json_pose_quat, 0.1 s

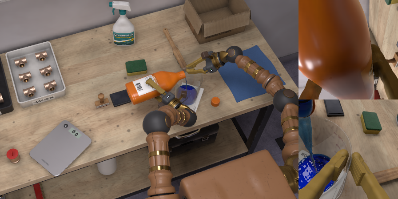R 693 -147 136, 34 76 -55, 91 -41 -1, 2. L 637 57 176, 92 39 -3, 0 -8 -100, 60. Camera -336 455 1697, 51 -20 -84, -36 -93 1
{"right": {"position": [0.693, -0.147, 0.136], "rotation": [0.259, -0.740, -0.479, -0.395], "gripper": 0.002}, "left": {"position": [0.637, 0.057, 0.176], "rotation": [0.566, -0.614, 0.372, -0.405], "gripper": 0.060}}

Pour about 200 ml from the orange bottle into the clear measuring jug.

{"right": {"position": [0.693, -0.148, 0.137], "rotation": [0.258, -0.740, -0.478, -0.396], "gripper": 0.000}, "left": {"position": [0.637, 0.057, 0.180], "rotation": [0.577, -0.607, 0.375, -0.399], "gripper": 0.050}}
